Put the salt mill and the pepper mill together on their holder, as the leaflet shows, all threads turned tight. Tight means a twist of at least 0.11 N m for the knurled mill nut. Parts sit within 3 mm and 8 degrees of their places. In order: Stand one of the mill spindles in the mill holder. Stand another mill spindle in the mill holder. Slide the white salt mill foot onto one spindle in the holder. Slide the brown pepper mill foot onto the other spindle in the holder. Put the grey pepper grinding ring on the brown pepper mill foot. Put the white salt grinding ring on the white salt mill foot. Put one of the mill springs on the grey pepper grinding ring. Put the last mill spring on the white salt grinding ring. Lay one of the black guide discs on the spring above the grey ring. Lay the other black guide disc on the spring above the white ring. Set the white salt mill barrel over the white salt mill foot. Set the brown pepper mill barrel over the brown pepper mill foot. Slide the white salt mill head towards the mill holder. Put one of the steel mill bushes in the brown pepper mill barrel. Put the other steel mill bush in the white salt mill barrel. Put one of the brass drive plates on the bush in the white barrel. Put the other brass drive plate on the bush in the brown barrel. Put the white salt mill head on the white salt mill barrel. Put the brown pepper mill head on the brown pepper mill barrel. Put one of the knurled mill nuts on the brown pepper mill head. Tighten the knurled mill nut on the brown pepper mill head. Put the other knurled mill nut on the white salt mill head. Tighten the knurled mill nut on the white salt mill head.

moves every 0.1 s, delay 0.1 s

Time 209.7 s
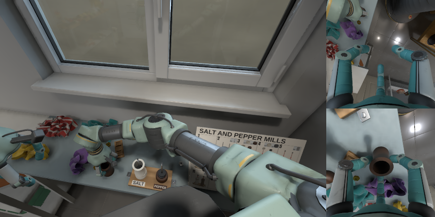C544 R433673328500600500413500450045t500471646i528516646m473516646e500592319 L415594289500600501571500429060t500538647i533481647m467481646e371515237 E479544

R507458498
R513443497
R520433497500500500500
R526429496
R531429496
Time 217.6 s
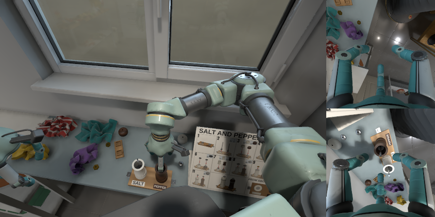C544 R499635320500600500413500450063t500460647i534520647m466520646e565569342 L414593289500600501571500429060t500538647i533481647m467481646e370515237 E479544

hold
hold
R501499499 B500501495
B500503487
B499505477
B499507467
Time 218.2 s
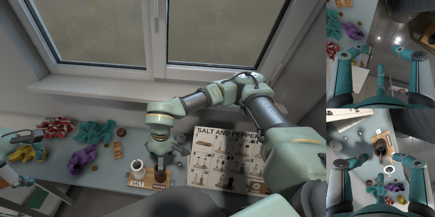C544 R499635320500600500413500450063t500460647i534520647m466520646e565569342 L414593289500600501571500429060t500538647i533481647m467481646e370515237 E479544

B498509458
B498511450
B498512442
B499514435
B498515430
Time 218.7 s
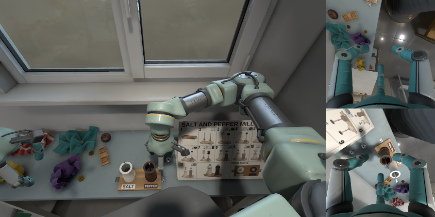C544 R499635320500600500413500450063t500460647i534520647m466520646e563569344 L414593289500600501571500429060t500538647i533481647m467481646e371515234 E479544

B498516425
B498517421
B498517418
B498517417
B498518417
